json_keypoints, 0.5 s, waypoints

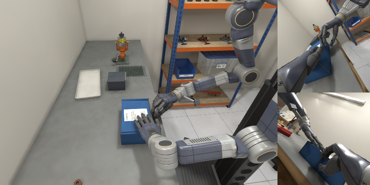R 418 -21 58, 60 43 -67, 54 39 74, 18, tips 15 30 124, 24 63 126, 6 63 125, -10 40 66, -21 39 59. L 451 95 28, 10 -32 -94, -26 90 -34, 30, tips 55 -104 74, 27 -142 98, 4 -154 101, -19 -145 98, -40 -123 85. Base. Camera 494 525 616, 2 -79 -61, -100 -3 1
{"right": {"points": [345.4, -73.2, 137.9, 407.4, -28.4, 43.6, 428.0, -13.6, 71.7], "thumb": [15.2, 30.2, 124.4], "index": [24.1, 62.8, 125.6], "middle": [5.9, 63.3, 125.1], "ring": [-9.6, 39.8, 66.1], "little": [-21.4, 38.7, 59.4]}, "left": {"points": [439.0, 134.0, 141.1, 444.1, 117.8, 19.7, 457.1, 72.9, 36.4], "thumb": [55.3, -103.6, 74.1], "index": [27.0, -142.4, 97.9], "middle": [4.0, -154.2, 101.2], "ring": [-18.9, -144.7, 98.0], "little": [-39.8, -122.7, 84.6]}, "base": [0.0, 0.0, 0.000]}

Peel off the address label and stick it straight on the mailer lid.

{"right": {"points": [324.8, -94.1, 152.5, 375.0, -57.7, 42.1, 419.1, -26.2, 102.2], "thumb": [15.1, 6.9, 124.5], "index": [24.1, 86.4, 125.6], "middle": [5.9, 86.8, 125.2], "ring": [-9.6, 39.8, 66.0], "little": [-21.2, 38.7, 59.5]}, "left": {"points": [434.0, 141.0, 169.9, 437.4, 126.9, 48.5, 449.3, 83.9, 62.9], "thumb": [56.0, -103.5, 74.2], "index": [28.2, -141.2, 99.0], "middle": [6.5, -150.2, 105.7], "ring": [-15.7, -144.0, 97.5], "little": [-40.2, -122.9, 85.2]}}
